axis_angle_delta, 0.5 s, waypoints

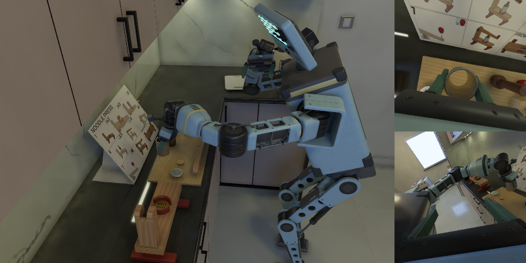R 304 -2 353, 9 96 -27, 98 -14 -16, 110. L 675 276 106, 36 0 -93, 6 -100 2, 55. Base. Camera 209 1350 931, 23 -81 -55, -97 -25 -3

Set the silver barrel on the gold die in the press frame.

right position: 0.0 0.0 0.0
left position: -5.7 16.9 6.5; rotation: 0.03 0.02 1.00 17.4; gripper: 4.5
